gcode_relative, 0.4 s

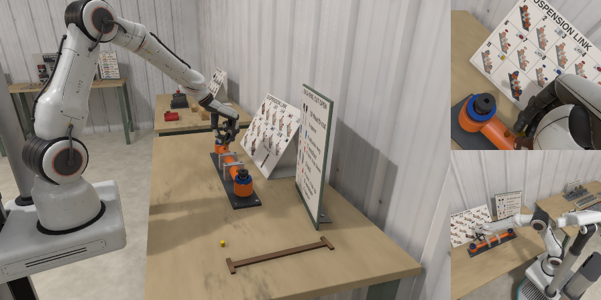R 643 287 126, -1 -1 -100, 100 -2 -1, 2, tips 21 54 176, 34 77 178, 9 77 178, -14 59 84, -31 58 76. Base. Camera 201 -772 549, 36 85 -38, 92 -40 -3

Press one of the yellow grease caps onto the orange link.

G91 G1 X4.8 Y9.3 Z-6.0 A0.0 B0.0 C0.0 S0.0
